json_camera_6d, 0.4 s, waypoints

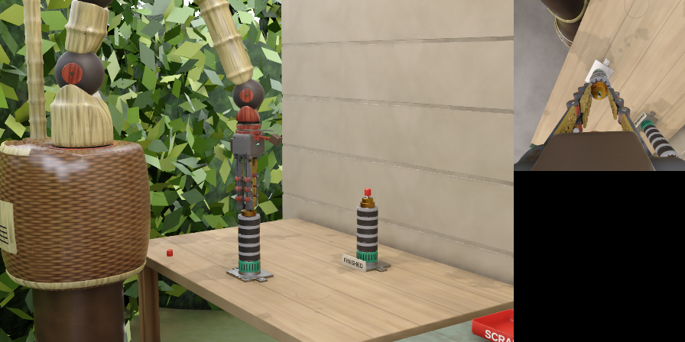R -20 77 1972, 1 99 15, 45 -14 88, 35. Base. Camera 581, -1 -99 -15
{"arm": {"position": [-0.020, 0.077, 1.972], "rotation": [-0.893, -0.063, 0.446, 0.450, -0.140, 0.882], "gripper": 0.035}, "base": [0.000, 0.000, 0.000]}

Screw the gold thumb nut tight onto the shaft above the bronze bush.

{"arm": {"position": [-0.020, 0.077, 1.972], "rotation": [-0.933, -0.053, 0.355, 0.359, -0.143, 0.922], "gripper": 0.023}, "base": [0.000, 0.000, 0.000]}
